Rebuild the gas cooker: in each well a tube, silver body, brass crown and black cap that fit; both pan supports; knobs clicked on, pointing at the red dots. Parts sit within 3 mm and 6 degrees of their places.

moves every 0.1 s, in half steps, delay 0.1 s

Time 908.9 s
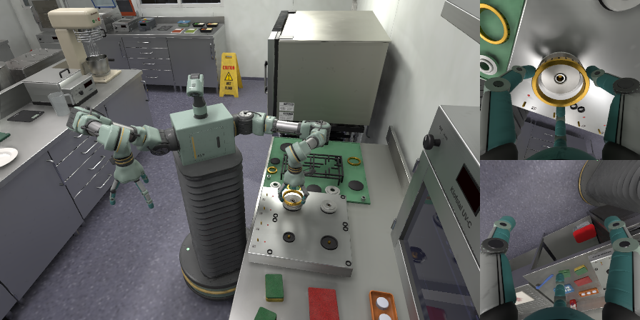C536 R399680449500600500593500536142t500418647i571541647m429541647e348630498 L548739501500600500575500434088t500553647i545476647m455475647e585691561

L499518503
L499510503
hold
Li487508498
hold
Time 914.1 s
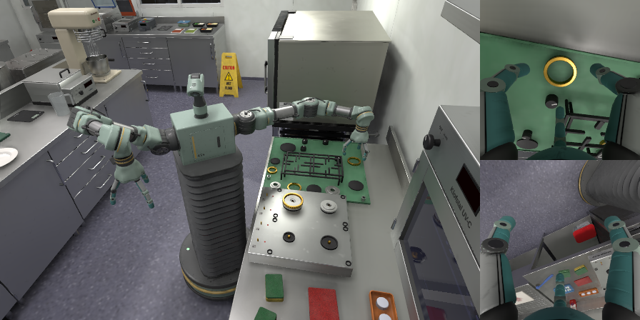C536 R400680449500600500593500536142t500418647i571541647m429541647e349630497 L649750596500600500548500412104t500560647i552470646m448470647e583689620

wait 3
L496496499
L496494499
L496494499
hold
hold
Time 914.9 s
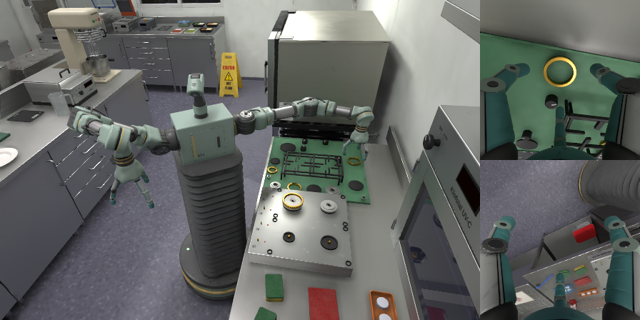C536 R400680449500600500593500536142t500418647i571541647m429541647e349630497 L649750596500600500548500412104t500560647i552470646m448470647e583689620

L496508501t500496500i496502500m503501500
L496518501t500495500i495502500m504502500
L497532503i495502500
L497536503i496502500m504502499
L496538501i497502500m504502499
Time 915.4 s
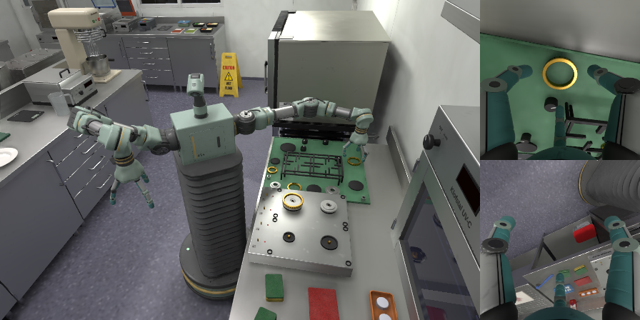C536 R400680449500600500593500536142t500418647i571541647m429541647e349630497 L649756596500600500548500412094t500556647i547473646m452472647e583689619

L496536501t500499500m503502500
L498530501t500498499
L498526501i496502500m504503500
L498520501t500490500i485508499m514508499
L496514501t500497500i496502500m504502500
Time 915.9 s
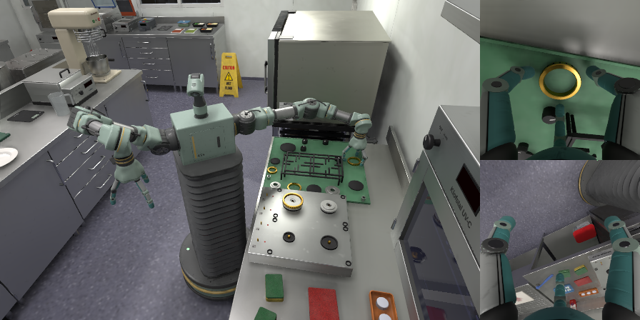C536 R400680449500600500593500536142t500418647i571541647m429541647e349630497 L649762596500600500548500412083t500552646i542476646m458476646e583690618

Lt500501500i504498500m496498500
Lt500504500
L498498501
hold
hold
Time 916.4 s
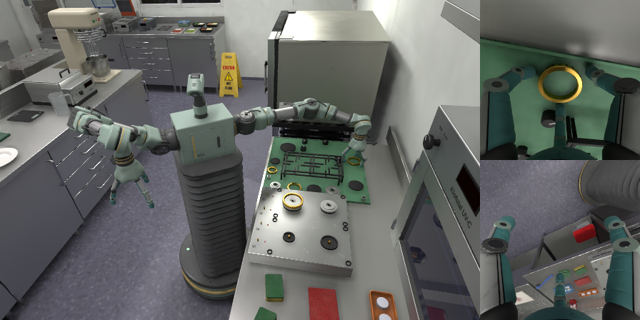C536 R400680449500600500593500536142t500418647i571541647m429541647e349630497 L649763596500600500548500412088t500552647i545474646m455474646e583690618

hold
Lt500491500i493505500m508504500
Lt500496500i495503500m505503500
Lt500483497i478513496m522512496
Lt500469491i462522485m538522485
Lt500459484i453527474m546527474
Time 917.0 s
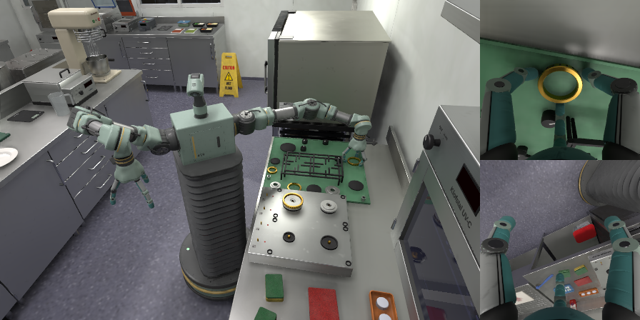C536 R400680449500600500593500536142t500418647i571541647m429541647e349630497 L649763596500600500548500412066t500542646i536480646m465480645e583690618

Lt500468489i461522481m537521482
L496486501t500473492i466520486m532519486
L496468501t500477494i471517489m528516489
L496444499t500479495i474516491m525514491
L495420497t500481496i476515492m523513493
